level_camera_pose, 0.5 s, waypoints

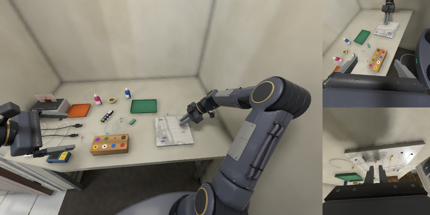R 122 589 482, -64 77 -3, 5 0 -100, 14. L -315 359 253, 50 68 53, 46 31 -83, 110. Camera 640, 0 70 71, 100 0 0
R531647370436577497505500400014 L421590313550568553546531417110

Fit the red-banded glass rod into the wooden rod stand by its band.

R530652370436577497505500400014
